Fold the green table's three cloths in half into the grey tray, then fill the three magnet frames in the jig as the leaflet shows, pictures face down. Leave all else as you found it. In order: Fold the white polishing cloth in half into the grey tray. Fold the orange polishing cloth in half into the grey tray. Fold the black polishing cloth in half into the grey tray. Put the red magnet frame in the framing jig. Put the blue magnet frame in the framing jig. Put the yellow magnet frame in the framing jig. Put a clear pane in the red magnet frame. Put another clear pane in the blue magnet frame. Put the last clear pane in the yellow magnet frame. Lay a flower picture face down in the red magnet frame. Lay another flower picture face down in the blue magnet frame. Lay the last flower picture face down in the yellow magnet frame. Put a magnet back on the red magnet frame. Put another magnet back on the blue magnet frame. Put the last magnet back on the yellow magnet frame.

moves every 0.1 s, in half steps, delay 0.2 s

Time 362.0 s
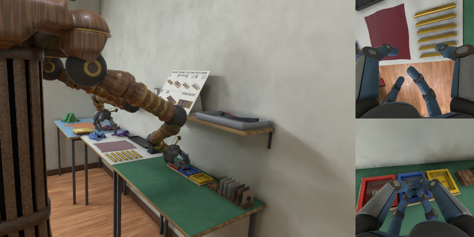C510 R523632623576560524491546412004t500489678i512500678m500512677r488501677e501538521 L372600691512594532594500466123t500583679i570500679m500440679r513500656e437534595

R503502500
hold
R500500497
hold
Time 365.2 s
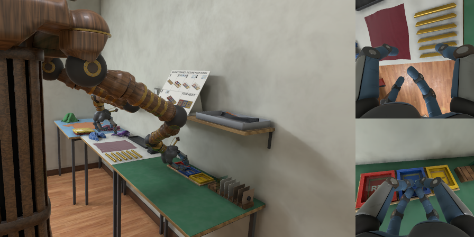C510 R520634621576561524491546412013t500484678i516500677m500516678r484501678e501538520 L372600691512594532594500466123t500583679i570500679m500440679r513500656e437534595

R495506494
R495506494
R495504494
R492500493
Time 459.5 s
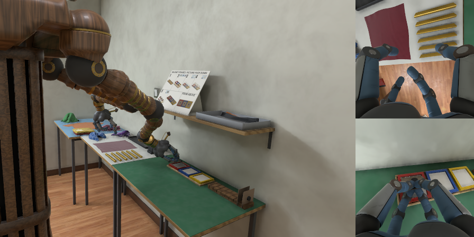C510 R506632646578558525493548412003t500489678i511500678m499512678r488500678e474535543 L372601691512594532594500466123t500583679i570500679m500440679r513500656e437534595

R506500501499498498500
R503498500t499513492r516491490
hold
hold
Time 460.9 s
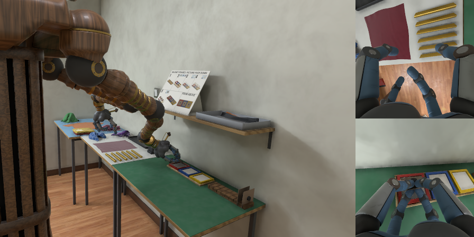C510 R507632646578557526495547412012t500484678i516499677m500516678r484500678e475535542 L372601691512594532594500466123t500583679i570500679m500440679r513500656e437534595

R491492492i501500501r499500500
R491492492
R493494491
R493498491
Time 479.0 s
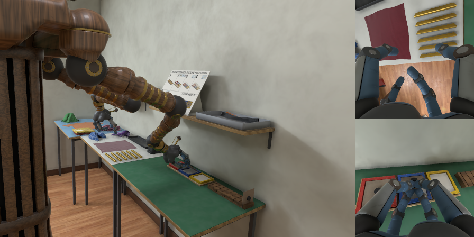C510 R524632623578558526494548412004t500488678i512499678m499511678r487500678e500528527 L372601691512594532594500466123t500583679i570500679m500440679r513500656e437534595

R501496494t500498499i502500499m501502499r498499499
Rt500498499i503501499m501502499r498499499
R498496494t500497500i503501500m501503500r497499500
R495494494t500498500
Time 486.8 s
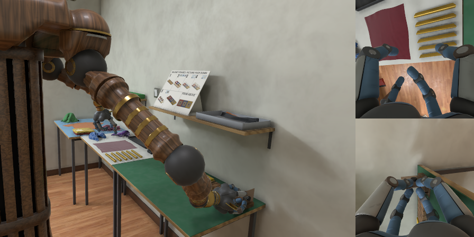C510 R588635522581526553446568549018t500481679i518500679m500519679r481500679e510551407 L373600691511594532594500466123t500583679i570500679m500440679r513500656e437534595

hold
R500498500
hold
hold
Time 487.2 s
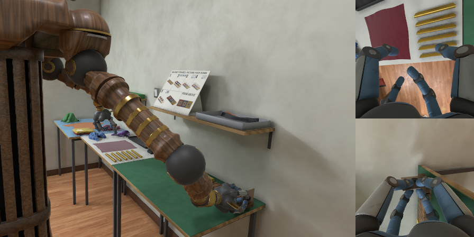C510 R589635523581526553446568549018t500481679i518500679m500519679r481500679e510551407 L373600691511594532594500466123t500583679i570500679m500440679r513500656e437534595

hold
hold
hold
R496496501
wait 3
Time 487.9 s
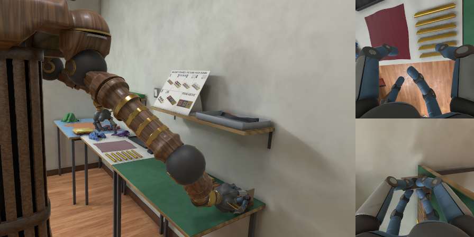C510 R589635523581526553446568549018t500481679i518500679m500519679r481500679e510551407 L373600691511594532594500466123t500583679i570500679m500440679r513500656e437534595

Rt500505500i495500500m500495500r505500500
hold
Rt500505500i495500500m500494500r506500500
Rt500505500i494500500m500494500r506500500
Rt500499500i494500500m500499499r501500499
Rt500502499i496501498m501495498r504500498
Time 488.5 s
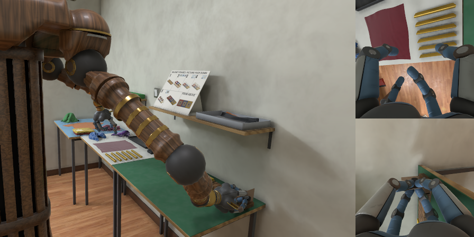C510 R589635523581526553446568549009t500486679i514499679m500514680r486500680e510551407 L373600691511594532594500466123t500583679i570500679m500440679r513500656e437534595

R498498501t500507495i491501493m501489493r511499493
Rt500512493i485501489m501483490r517499490
Rt500513493i483501489m501481489r518499489
Rt500511494m501483490
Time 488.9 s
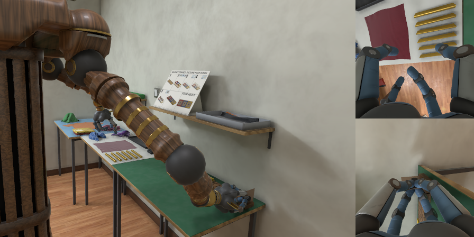C510 R589635523581526553446568549005t500487678i512499679m499512679r488500679e510551407 L373600691511594532594500466123t500583679i570500679m500440679r513500656e437534595

hold
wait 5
R496488498
R494476499
R492462499
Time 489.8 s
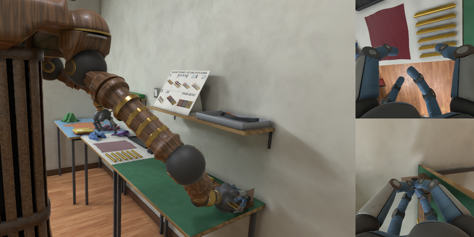C510 R589635523581526553446568549004t500488678i511499678m499511679r488501678e510551407 L373600691511594532594500466123t500583679i570500679m500440679r513500656e437534595

R488452504499498498500
R474456522492496496500
R461464541486496495500
R452474555481494495500e537474542
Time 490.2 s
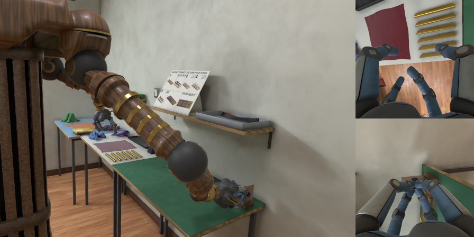C510 R587628523581526553446568549004t500488678i511499678m499511679r488501678e512547404 L373600691511594532594500466123t500583679i570500679m500440679r513500656e437534595

R451482558475492494500r517498490
R454488556472490494500
R461490551471490492500
R466490547470490490500
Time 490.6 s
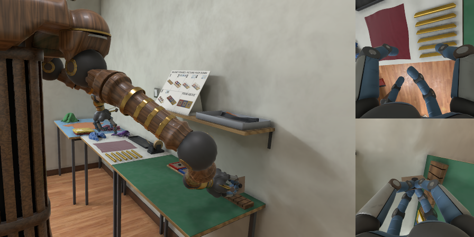C510 R577622536579532553447578533004t500488678i511499678m499511679r488500678e521539414 L373600691511594532594500466123t500583679i570500679m500440679r513500656e437534595

R469490545470490490500
R469492542469490493500
R471494540469490493500
R474494538471492492500
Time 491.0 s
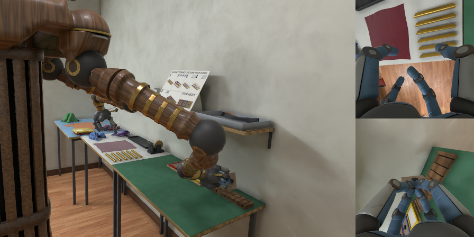C510 R570621546577538551451586510004t500488678i511499678m499511679r488500678e528533427 L373600691511594532594500466123t500583679i570500679m500440679r513500656e437534595

R475494537471492492500i484502490m502483490r516497490
R475494537469490493500
R475494537469490493500
R474494538469490493500
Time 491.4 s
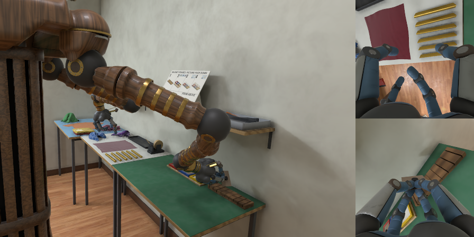C510 R564620554576545547456589486004t500488678i511499678m499511679r488500678e533526442 L373600691511594532594500466123t500583679i570500679m500440679r513500656e437534595

R472496539469490493500
R473498541468490492500
R473498544470492490500
R473498546471492492500
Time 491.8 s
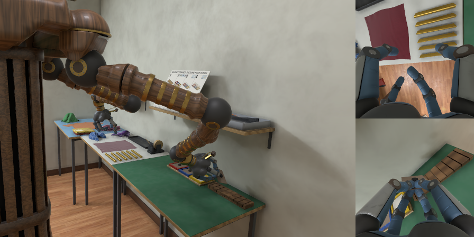C510 R559620562575551541463585462004t500488678i511499678m499511679r488500678e535519458 L372600691511594532594500466123t500583679i570500679m500440679r513500656e437534595

R471500548469490493500
R468502550469490493500
R467504556469490493500e477486601
R467506561469492493500
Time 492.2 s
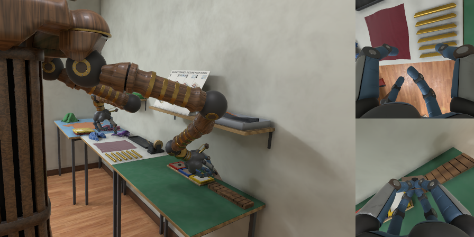C510 R553621573576555535472576441004t500488678i511499678m499511679r488500678e533516477 L372600691511594532594500466123t500583679i570500679m500440679r513500656e437534595

R463506564471492492500
R462512565474490492500e462530572
R467516561476492496500t500511493r516496491e461542561
R472520549482494496500e461532558
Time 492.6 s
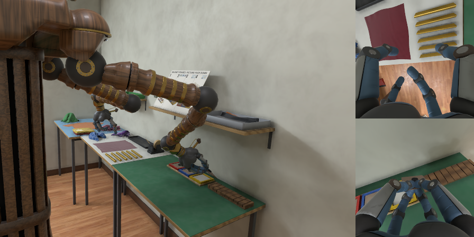C510 R546623587577558527481562424004t500488678i511499678m499511679r488500678e526516497 L372601691511594532594500466123t500583679i570500679m500440679r513500656e437534595

R478520540488496497500
R484518528493498498500
R489514516
R496506508
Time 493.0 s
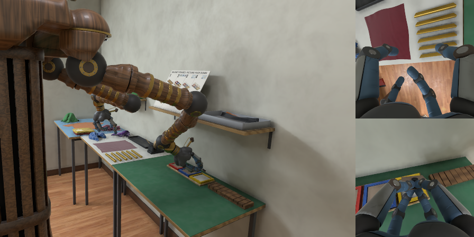C510 R540627597578559522485551415004t500488678i511499678m499511678r488500678e519522508 L372600691511594532594500466123t500583679i570500679m500440679r513500656e437534595

hold
hold
hold
hold
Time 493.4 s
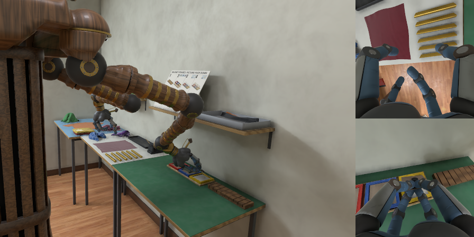C510 R539629599578559522486551415004t500488678i511499678m499511678r488500678e518523509 L372601691512594532594500466123t500583679i570500679m500440679r513500656e437534595

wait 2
R501498494
hold
R500498497
hold
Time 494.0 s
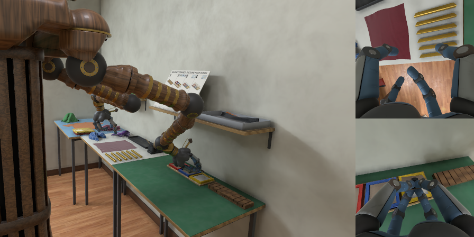C510 R539629599578559523486551415004t500488678i511499678m499511678r488500678e518523508 L372601691512594532594500466123t500583679i570500679m500440679r513500656e437534595

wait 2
R500500500
R500502500m503484490r516495490
R499504498
R499504498
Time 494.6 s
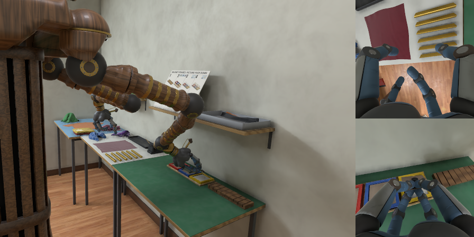C510 R540629599578559523486551415004t500488678i511499678m499511678r488500678e518523509 L372600691512594532594500466123t500583679i570500679m500440679r513500656e437534595

R499504498
R499502498
R500502497
R500504497
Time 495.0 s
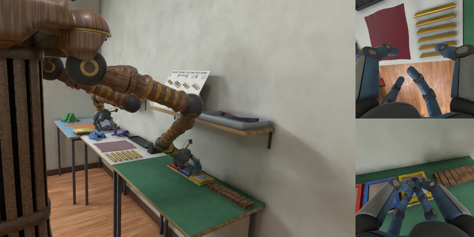C510 R539631599578559523486551415004t500488678i511499678m499511678r488500678e517524509 L372601691512594532594500466123t500583679i570500679m500440679r513500656e437534595

R500504497
hold
R499498496
R501498494
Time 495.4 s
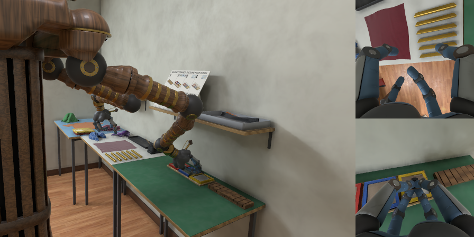C510 R540632599578559523486551415004t500488678i511499678m499511678r488500678e517524509 L372601691512594532594500466123t500583679i570500679m500440679r513500656e437534595

hold
R500498497499498498500
R499500496497496500500
R499500496496494498500
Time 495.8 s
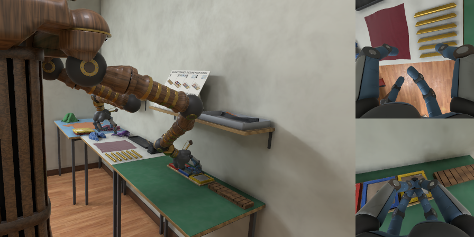C510 R540632599578559523486551415004t500488678i511499678m499511678r488500678e517524509 L372600691512594532594500466123t500583679i570500679m500440679r513500656e437534595

R500500497495494496500
R502502499496494498500
R502502499496496498500
R502500499496496498500e497510500
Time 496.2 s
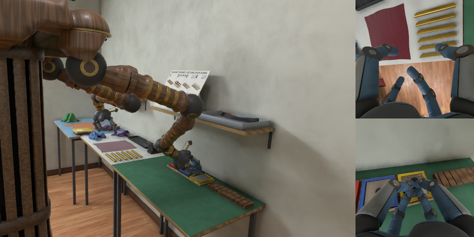C510 R540632599578558524490548413004t500488678i511499678m499511678r488500678e517524509 L372600691512594532594500466123t500583679i570500679m500440679r513500656e437534595

R501500502496496498500e498514494
R503500500e498518491
R503498500e498518491
Re498512494
